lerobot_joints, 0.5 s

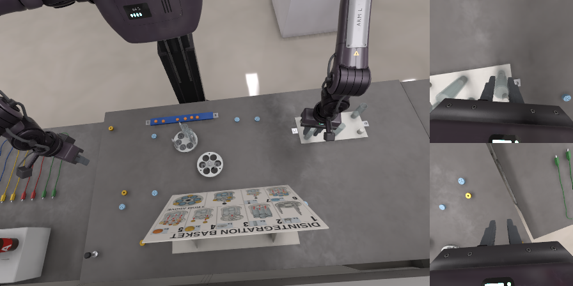R joints 109 68 -124 110 -72 1 -23, 421 -338 157, 0 0 -100, -44 -90 0, 23. L joints 91 74 -122 90 -59 0 -92, 414 459 55, 0 0 -100, -31 -95 0, 25. Torso joints 816. Base. Camera 716 123 790, -40 -2 -92, 14 99 -9
{"right_j1.pos": 108.9, "right_j2.pos": 68.0, "right_j3.pos": -123.8, "right_j4.pos": 110.2, "right_j5.pos": -72.3, "right_j6.pos": 1.0, "right_j7.pos": -23.5, "right_grip.pos": 21, "left_j1.pos": 91.0, "left_j2.pos": 73.9, "left_j3.pos": -122.0, "left_j4.pos": 90.4, "left_j5.pos": -58.6, "left_j6.pos": 0.0, "left_j7.pos": -91.6, "left_grip.pos": 23, "t1.pos": 815.9, "forward.pos": 0.0, "left.pos": 0.0, "turn_left.pos": 0.0}

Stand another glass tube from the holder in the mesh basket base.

{"right_j1.pos": 108.9, "right_j2.pos": 68.1, "right_j3.pos": -123.8, "right_j4.pos": 110.3, "right_j5.pos": -72.3, "right_j6.pos": 1.0, "right_j7.pos": -23.5, "right_grip.pos": 21, "left_j1.pos": 96.6, "left_j2.pos": 78.0, "left_j3.pos": -118.5, "left_j4.pos": 95.0, "left_j5.pos": -67.6, "left_j6.pos": -0.6, "left_j7.pos": -91.5, "left_grip.pos": 18, "t1.pos": 816.0, "forward.pos": -0.1, "left.pos": 0.0, "turn_left.pos": 0.0}
